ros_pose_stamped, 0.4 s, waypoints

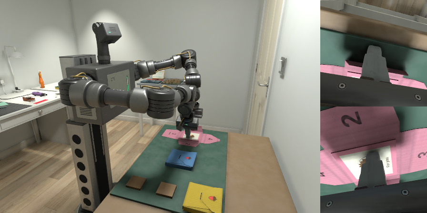R 487 82 28, 0 34 -94, -100 -1 0, 0. L 485 214 21, 0 0 -100, 100 1 0, 0. Base. Camera 673 -869 521, -33 89 -32, 94 34 -1
right_pose: {position: {x: 0.4865, y: 0.0825, z: 0.0276}, orientation: {x: -0.699, y: 0.694, z: 0.122, w: 0.123}}
right_gripper: {position: 0.0000}
left_pose: {position: {x: 0.4852, y: 0.2137, z: 0.0213}, orientation: {x: -0.703, y: -0.711, z: 0.000, w: 0.001}}
left_gripper: {position: 0.0000}
base: {forward: 0.0000, left: 0.0000, turn_left: 0.000}

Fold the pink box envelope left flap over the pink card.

right_pose: {position: {x: 0.4867, y: 0.0825, z: 0.0197}, orientation: {x: -0.700, y: 0.693, z: 0.123, w: 0.121}}
left_pose: {position: {x: 0.4865, y: 0.1911, z: 0.0242}, orientation: {x: -0.703, y: -0.710, z: 0.026, w: -0.022}}
left_gripper: {position: 0.0004}
base: {forward: 0.0000, left: 0.0000, turn_left: -0.001}
